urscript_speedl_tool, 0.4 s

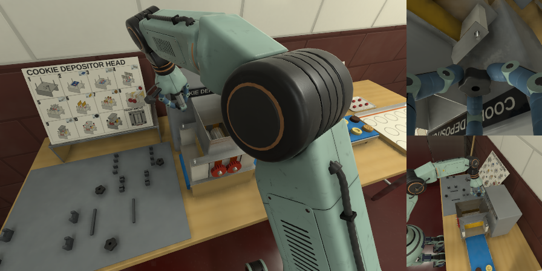R -79 346 503, 16 95 25, -46 -15 88, 29, tips 0 -21 146, 21 12 146, -20 12 146. Base. Camera 1437, 0 70 71, 100 0 0

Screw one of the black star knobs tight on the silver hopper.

speedl(in_tool([0.021, -0.016, 0.120, -0.17, 0.12, -0.61]), a=5)
rq_move(229)
set_thumb([0.000, 0.000, 0.000])
set_index([0.000, 0.000, 0.000])
set_middle([0.000, 0.000, 0.000])
set_base([0.000, 0.000, 0.000])
